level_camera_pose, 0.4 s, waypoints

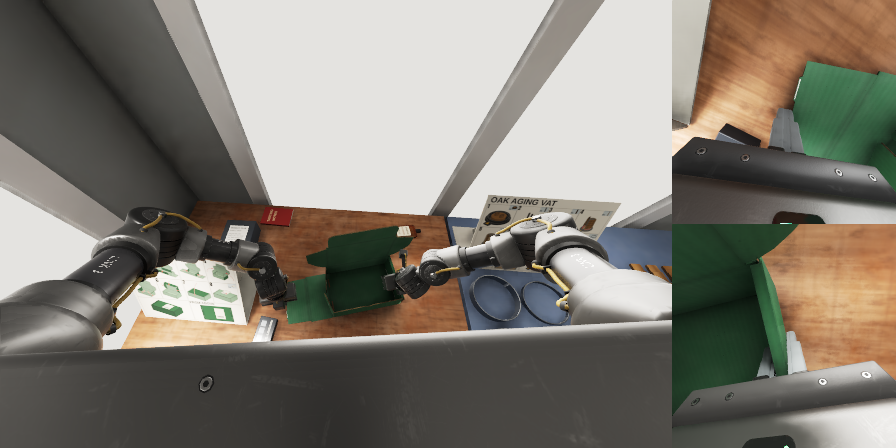R 208 827 289, -5 93 36, 98 -2 19, 10. L -185 834 207, -2 100 -1, 98 2 18, 0. Base. Camera 848, 0 84 54, 100 0 0
R552707322495593536598498519010 L454708302498600499598502518000 B500500500

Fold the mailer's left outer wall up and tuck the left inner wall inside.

R552707322498593538598495518007 L456702302500600500598500518000
